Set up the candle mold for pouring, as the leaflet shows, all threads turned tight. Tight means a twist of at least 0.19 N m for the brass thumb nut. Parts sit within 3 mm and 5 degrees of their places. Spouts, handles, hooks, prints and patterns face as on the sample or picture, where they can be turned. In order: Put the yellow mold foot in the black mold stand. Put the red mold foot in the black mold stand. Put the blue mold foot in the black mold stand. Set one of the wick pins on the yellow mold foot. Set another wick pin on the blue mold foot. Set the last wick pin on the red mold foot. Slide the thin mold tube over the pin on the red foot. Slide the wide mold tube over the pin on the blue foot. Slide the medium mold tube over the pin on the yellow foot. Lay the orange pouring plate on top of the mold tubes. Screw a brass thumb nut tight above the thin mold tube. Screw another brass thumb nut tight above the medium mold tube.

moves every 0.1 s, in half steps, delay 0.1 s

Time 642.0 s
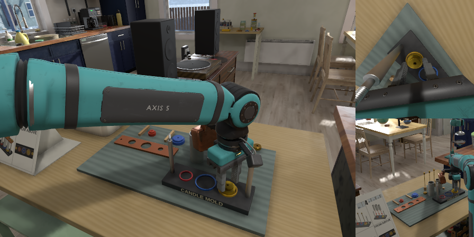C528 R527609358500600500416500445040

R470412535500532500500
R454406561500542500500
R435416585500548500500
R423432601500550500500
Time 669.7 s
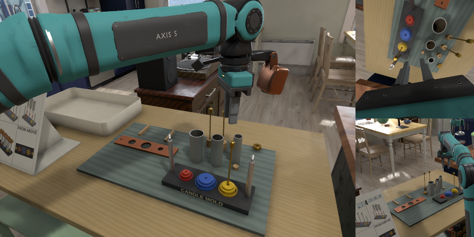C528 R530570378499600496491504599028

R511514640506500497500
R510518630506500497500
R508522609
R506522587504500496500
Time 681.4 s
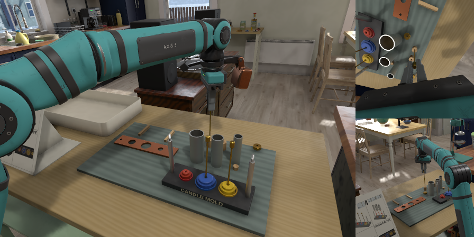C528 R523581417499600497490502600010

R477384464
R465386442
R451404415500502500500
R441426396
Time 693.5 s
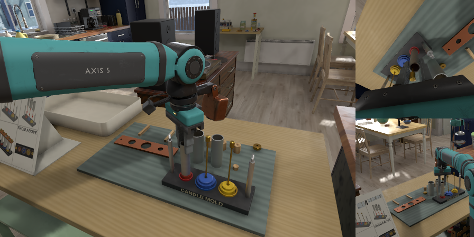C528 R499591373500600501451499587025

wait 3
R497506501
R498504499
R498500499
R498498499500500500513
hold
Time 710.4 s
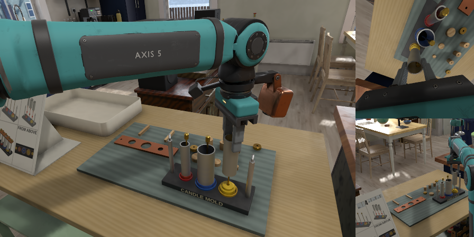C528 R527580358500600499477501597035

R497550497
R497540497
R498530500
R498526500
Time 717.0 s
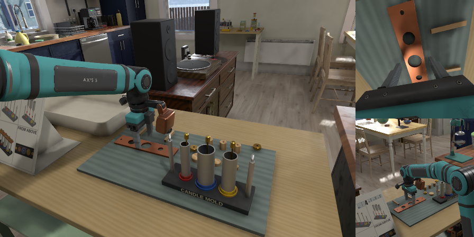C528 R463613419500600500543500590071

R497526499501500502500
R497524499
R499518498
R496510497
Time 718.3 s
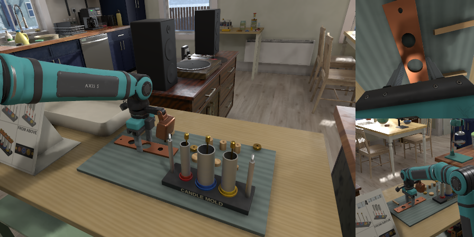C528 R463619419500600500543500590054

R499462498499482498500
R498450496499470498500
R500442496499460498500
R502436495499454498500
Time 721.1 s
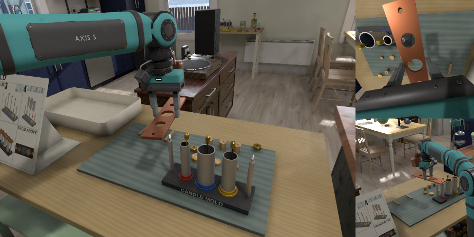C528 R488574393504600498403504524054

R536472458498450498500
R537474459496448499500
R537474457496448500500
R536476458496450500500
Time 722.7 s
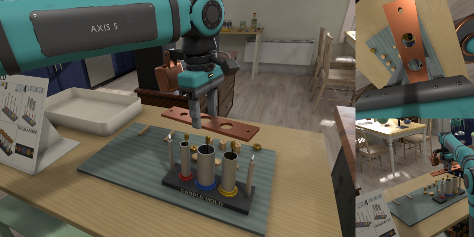C528 R513567366507600496436502423054

R511526484497466500500
R503520493497478499500
R500510496497488499500
R498504497500494500500
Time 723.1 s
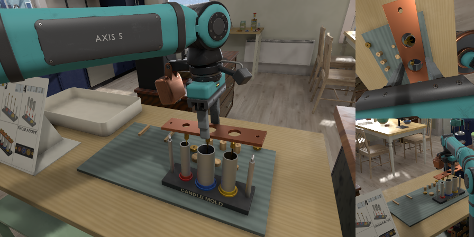C528 R515571364508600496451500413054

R499500498500496500500
R497498499
R497496499
hold
hold
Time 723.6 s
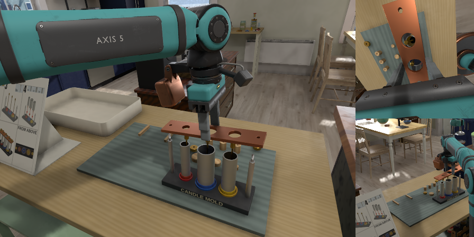C528 R515572364508600496453500412054

R497500499
R497504499
R497510499
R496512497
R496512497
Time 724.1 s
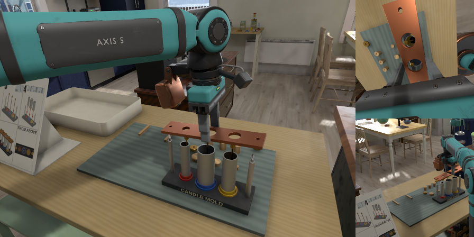C528 R515574364508600496453500412054

R496510497
R496504502499502498500
R495500507
R494496510
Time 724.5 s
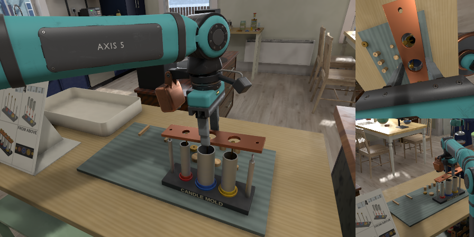C528 R515576364508600496453500412054

R494496510500500500500
R494500506503498505500
R495504503505498509500
R496506500507500512500
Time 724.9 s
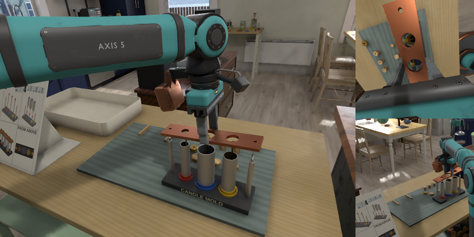C528 R515576366507600496453500412054

R497506499507500512500
R496504497
R495504496503500505500
R494502494
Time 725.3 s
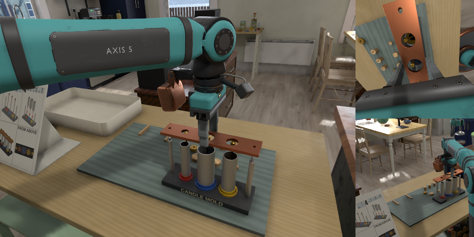C528 R514578366501600499453500412054

R494502494
R494500494
hold
hold
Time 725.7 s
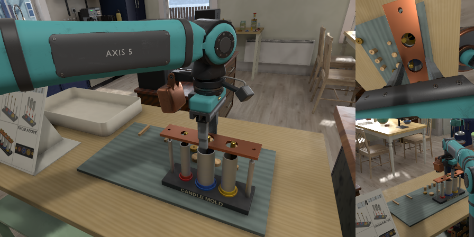C528 R514579365500600500453500412054

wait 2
R497500499
R498504501
R498510501
R497514499
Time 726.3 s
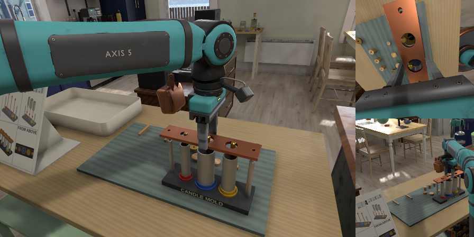C528 R514579365500600500453500412054

R497520499
R496522497502500499500
R497522499
R497518499
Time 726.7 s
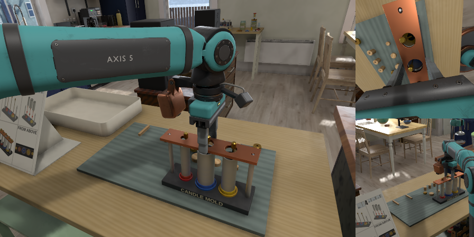C528 R514582365500600500453500412054

R497512499
hold
hold
hold
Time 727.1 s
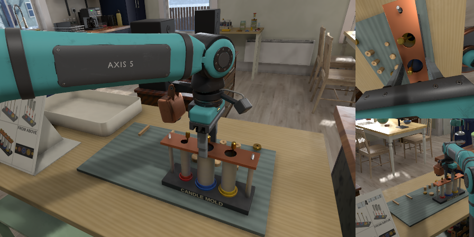C528 R514585365501600500453500412054

hold
R497502499500500500513
hold
hold
hold
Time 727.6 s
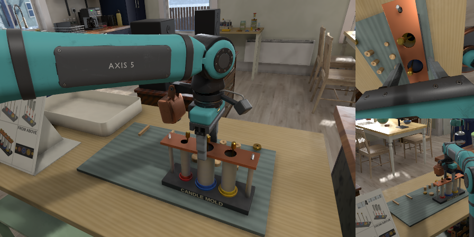C528 R514586365500600500453500412067

R497490499
R497480499
R497460506
R496438518
R491432548
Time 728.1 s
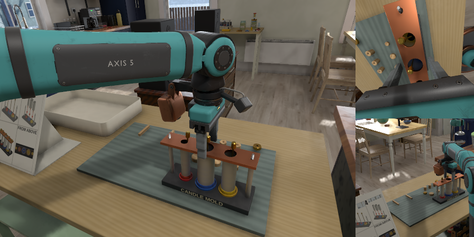C528 R514584365500600500453500412067

R488444584500502500500
R482468616500508500476
R478494637500516500500
R478520642502524499500
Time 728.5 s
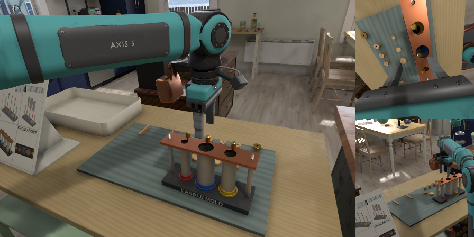C528 R513575375500600500452500412057

R477544640503530501500
R480568628503532501500
R483592611501534502500
R485612586501528502500
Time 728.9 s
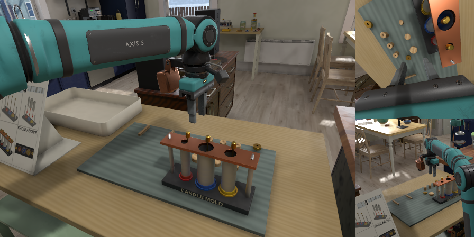C528 R510580397500600500440500420043

R488624561502520499500
R492620536501510499500
R494606517
R496584507
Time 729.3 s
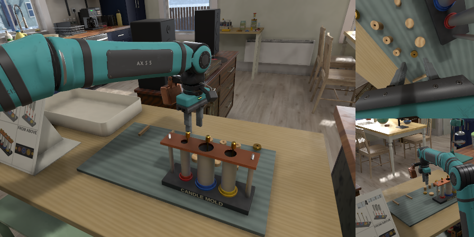C528 R508598409500600500430500428043

R499558501
R497534500
R499516499
hold
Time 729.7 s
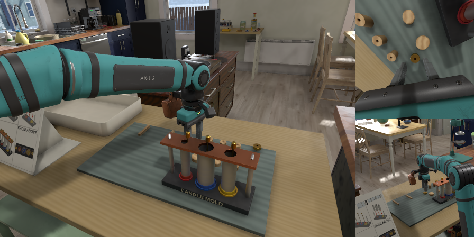C528 R508610410500600500430500429043

hold
hold
hold
R497506497
R497514497
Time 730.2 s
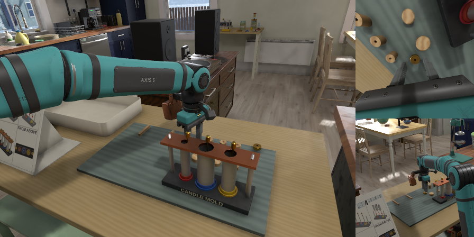C528 R508611410500600500430500429043

R497526497
R497530497
R499530499
R499524499
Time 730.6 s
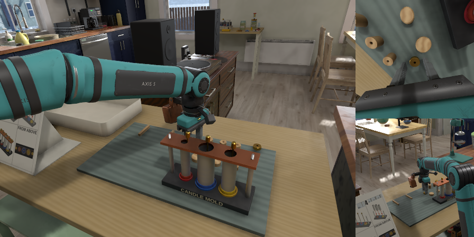C528 R508615410500600500430500429043

R499514499
hold
hold
R497498500500500500473
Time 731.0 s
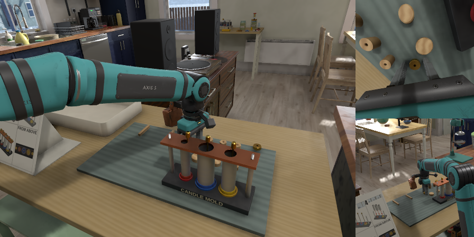C528 R508618410500600500430500429043

hold
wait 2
R499496499
R499488499
R497476497500496500500
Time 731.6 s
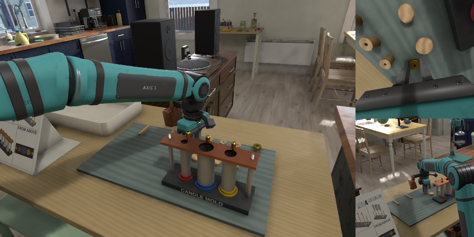C528 R508618410500600500430500429025

R496456496500486500500
R494440494500476500500
R492424488500464500500
R486416481500456500500
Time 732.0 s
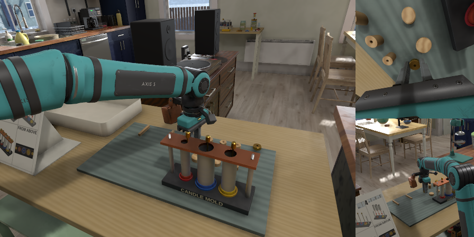C528 R508613409500600500434500425025

R480410472500450500500
R475410464500448500500
R473414458500448500500
R468418454500448500500
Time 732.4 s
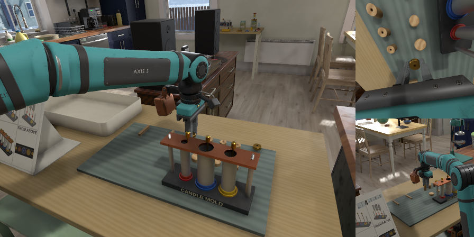C528 R506601406500600500455500411025

R465424447500450500500
R462426443500448500500
R460430440500448500500
R458432439500448500500
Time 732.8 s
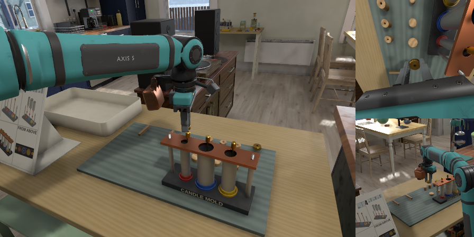C528 R501589398500600501481501402025

R456436437500450500500
R455440434498450500500
R454446431498450500500
R454454431498450500500
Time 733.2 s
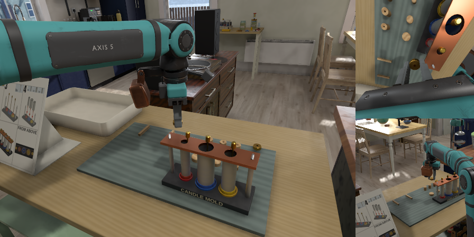C528 R494579389500600501509501400025

R458472436500454500500
R465492447500460500500
R475510465500472500500
R486514480500480500500
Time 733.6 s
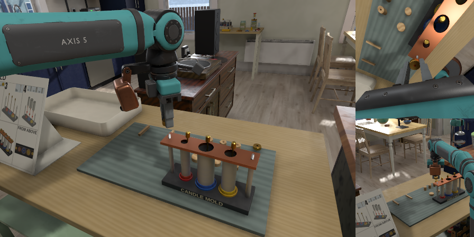C528 R488574379500600500534501406025

R492512492
hold
hold
hold
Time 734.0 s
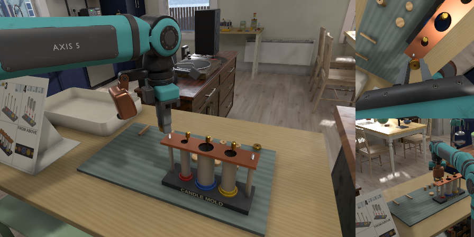C528 R487576377499600500542501409025

R504500500
R510502502
R515508505499500497500
R514512507
R511514505
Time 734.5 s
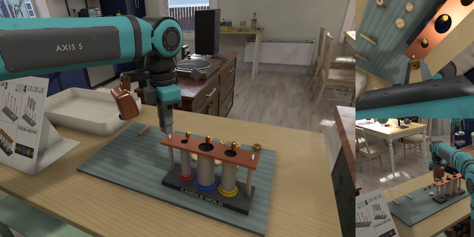C528 R488577377499600500543500409025

R505512503
R500512500
R498514499
R496516498
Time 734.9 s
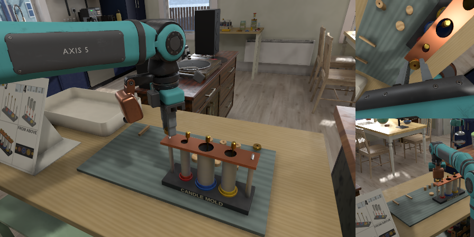C528 R490579378500600500543500410025

R498516499
hold
hold
R498504499
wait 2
R498502499
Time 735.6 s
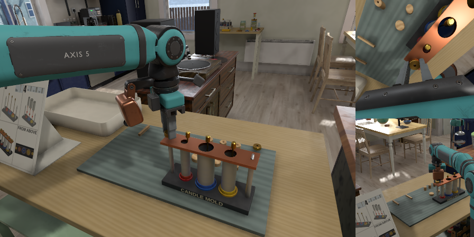C528 R489581378500600500543500410025

R496500498500504500500
R497500496500524500500
R497500496500552500500
R497500497500590500500
R497500497500620500500
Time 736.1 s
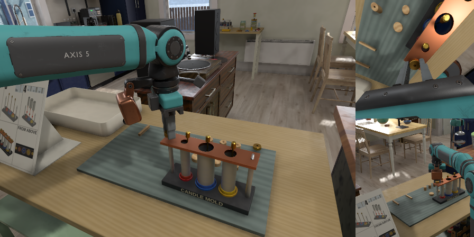C528 R489581378500600500529500404025

R497500497500640500500
R496500498500648500500
R498500498500652500500
R497500497500652500500
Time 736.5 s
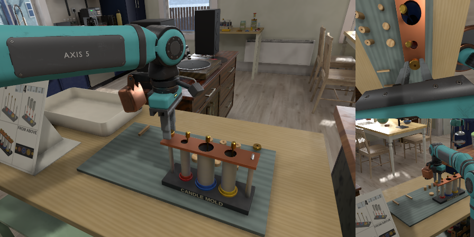C528 R489581378500600500458500409025

R496500498502654499500
R497500497501654499500
R497500498500654500500
R496500498500652500500
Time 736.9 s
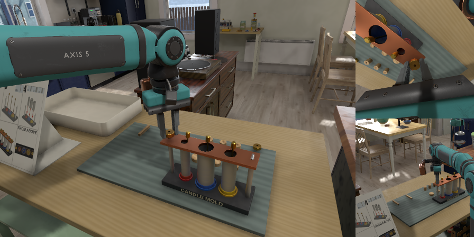C528 R489581378500600500405500469025

R496500499500652500500
R496500498502652500500
R498500498502654500500
R497500499502654499500
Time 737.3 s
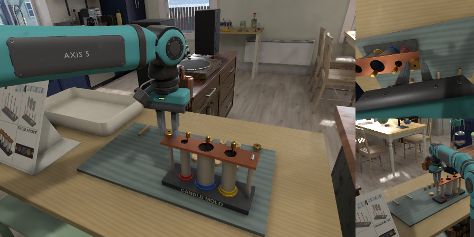C528 R489581378500600500412500548025

R497500499502654499500
R497500500501654499500
R498500499501652498500
R498500499501652498500
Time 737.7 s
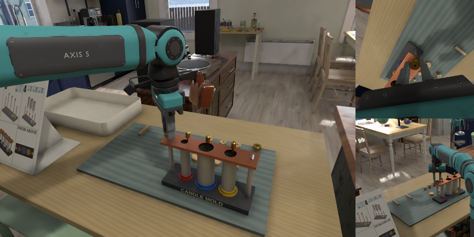C528 R489581378500600500476500597025

R498500500500652500500
R498500498500654500500
R498500499502654499500
R499500498502654499500
